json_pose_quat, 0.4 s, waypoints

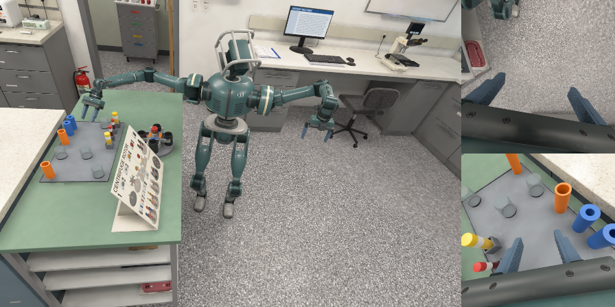R 278 -772 129, 67 -16 -72, -23 -97 0, 54. L 335 473 284, 0 0 -100, 0 100 0, 110. Base. Camera 1432 38 1034, -76 2 -65, -9 99 13
{"right": {"position": [0.278, -0.772, 0.129], "rotation": [0.041, 0.922, -0.108, 0.369], "gripper": 0.054}, "left": {"position": [0.335, 0.473, 0.284], "rotation": [0.001, -0.001, 1.000, 0.000], "gripper": 0.110}, "base": [0.000, 0.000, 0.000]}

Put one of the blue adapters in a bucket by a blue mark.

{"right": {"position": [0.301, -0.889, 0.124], "rotation": [0.114, 0.886, -0.276, 0.354]}}
